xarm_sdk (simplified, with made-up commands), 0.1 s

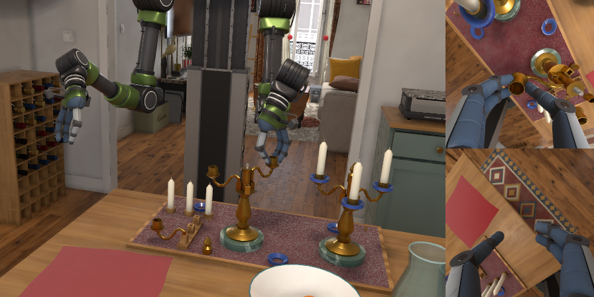R 539 -319 255, 34 -7 -94, -64 -75 -17, 51, tips 0 -35 145, 12 33 146, -12 33 146. L 494 274 245, -5 7 -100, 73 -68 -8, 16, tips 0 15 144, 12 -19 146, -12 -18 146. Base. Camera 1687 325 632, -94 -15 -30, -18 98 6
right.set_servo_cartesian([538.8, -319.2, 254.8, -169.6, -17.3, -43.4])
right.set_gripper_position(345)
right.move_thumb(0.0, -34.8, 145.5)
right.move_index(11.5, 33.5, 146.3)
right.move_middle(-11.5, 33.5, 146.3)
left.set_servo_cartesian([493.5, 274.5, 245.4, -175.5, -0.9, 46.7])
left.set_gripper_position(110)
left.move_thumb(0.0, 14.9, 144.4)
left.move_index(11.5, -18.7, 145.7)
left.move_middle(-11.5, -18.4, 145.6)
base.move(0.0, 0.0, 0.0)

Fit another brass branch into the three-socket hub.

right.set_servo_cartesian([538.8, -319.0, 254.8, -169.6, -17.3, -43.4])
right.set_gripper_position(344)
right.move_thumb(0.0, -34.6, 145.0)
right.move_index(11.5, 32.9, 146.4)
right.move_middle(-11.5, 32.9, 146.4)
left.set_servo_cartesian([494.2, 273.1, 242.3, -172.5, -0.7, 46.6])
left.set_gripper_position(11)
left.move_thumb(0.0, -5.5, 135.1)
left.move_index(11.5, 0.0, 138.0)
left.move_middle(-11.5, 0.1, 137.9)
